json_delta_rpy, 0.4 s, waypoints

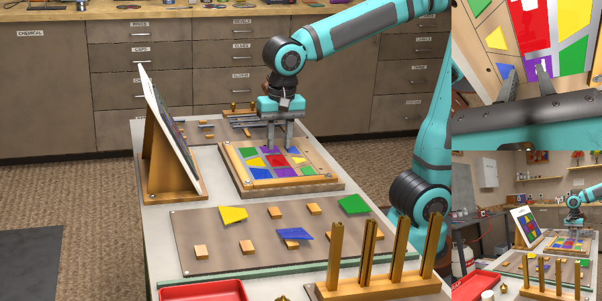R 503 -87 22, 0 0 -100, 96 -27 0, 33. Camera 1216 969 571, -43 -80 -41, -89 47 1

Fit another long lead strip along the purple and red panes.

{"arm": {"position": {"x": -19.6, "y": -39.6, "z": 28.6}, "rotation": {"roll": 0.2, "pitch": 0.0, "yaw": 23.6}, "grip": 0.20}}
